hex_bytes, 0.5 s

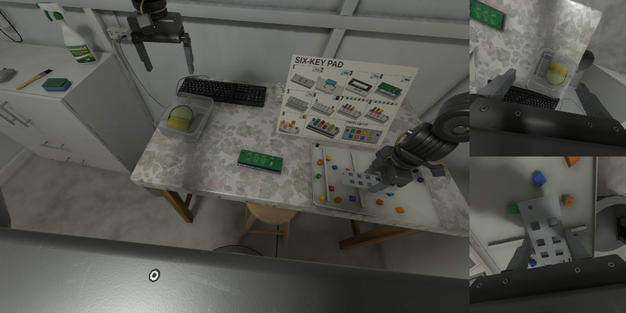R 455 543 270, -2 100 1, -20 1 -98, 57. L -181 278 487, 0 100 0, -100 0 10, 110. Base. Camera 603, 0 83 56, 100 0 0

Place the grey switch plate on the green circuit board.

2F476F7177FF825831916800800800800800800000800800800
